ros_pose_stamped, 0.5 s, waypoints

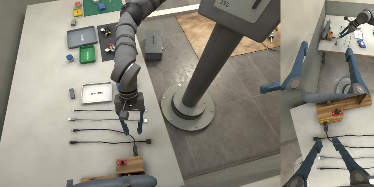R 696 -14 103, 32 35 -88, 75 -66 1, 34. L 467 283 370, 76 -41 -51, -53 -84 -11, 124. Camera 789 138 713, -33 -35 -88, -69 73 -3
right_pose: {position: {x: 0.6964, y: -0.0139, z: 0.1027}, orientation: {x: -0.884, y: -0.400, z: -0.222, w: 0.097}}
right_gripper: {position: 0.0340}
left_pose: {position: {x: 0.4669, y: 0.2831, z: 0.3699}, orientation: {x: 0.827, y: -0.268, z: 0.486, w: 0.089}}
left_gripper: {position: 0.1240}

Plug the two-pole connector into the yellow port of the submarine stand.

right_pose: {position: {x: 0.6765, y: -0.0355, z: 0.1318}, orientation: {x: -0.884, y: -0.400, z: -0.219, w: 0.099}}
left_pose: {position: {x: 0.4668, y: 0.2833, z: 0.3700}, orientation: {x: 0.827, y: -0.268, z: 0.486, w: 0.089}}
